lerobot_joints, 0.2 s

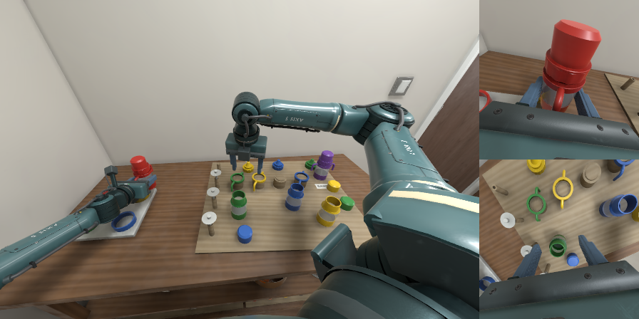R joints 103 64 -94 115 -93 96 98, 432 -308 1019, 15 -15 -98, -73 -68 0, 72. L joints 72 15 -94 62 -4 -15 -94, 710 -20 920, 80 -52 -30, -55 -84 -1, 56. Torso joints 386. Base. Head -35 34. Camera 102 -51 1333, 68 -47 -56, -57 -82 0
{"right_j1.pos": 103.4, "right_j2.pos": 63.9, "right_j3.pos": -94.1, "right_j4.pos": 115.3, "right_j5.pos": -93.4, "right_j6.pos": 96.2, "right_j7.pos": 97.6, "right_grip.pos": 65, "left_j1.pos": 72.3, "left_j2.pos": 15.4, "left_j3.pos": -94.3, "left_j4.pos": 62.0, "left_j5.pos": -3.7, "left_j6.pos": -15.4, "left_j7.pos": -93.9, "left_grip.pos": 51, "t1.pos": 386.3, "forward.pos": 0.0, "left.pos": 0.0, "turn_left.pos": 0.0, "pan.pos": -34.8, "tilt.pos": 33.9}

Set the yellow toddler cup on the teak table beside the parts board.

{"right_j1.pos": 102.8, "right_j2.pos": 75.2, "right_j3.pos": -93.3, "right_j4.pos": 121.4, "right_j5.pos": -92.6, "right_j6.pos": 95.1, "right_j7.pos": 83.7, "right_grip.pos": 65, "left_j1.pos": 73.2, "left_j2.pos": 18.9, "left_j3.pos": -94.2, "left_j4.pos": 60.7, "left_j5.pos": -2.9, "left_j6.pos": -14.8, "left_j7.pos": -93.1, "left_grip.pos": 43, "t1.pos": 386.3, "forward.pos": 0.0, "left.pos": 0.0, "turn_left.pos": 0.0, "pan.pos": -34.7, "tilt.pos": 33.9}
